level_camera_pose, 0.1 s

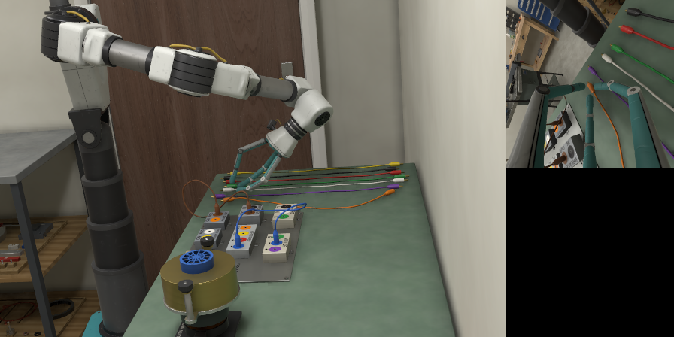R -107 619 1753, -77 64 2, 64 77 -2, 20, tips 0 -17 199, 14 8 199, -14 8 199. Base. Camera 664, -3 31 95, 99 11 0
R473655688423564502564577498020t500500500i500500500m500500500 B500500500

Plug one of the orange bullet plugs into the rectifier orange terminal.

R471656687429570503570571497020m499500500
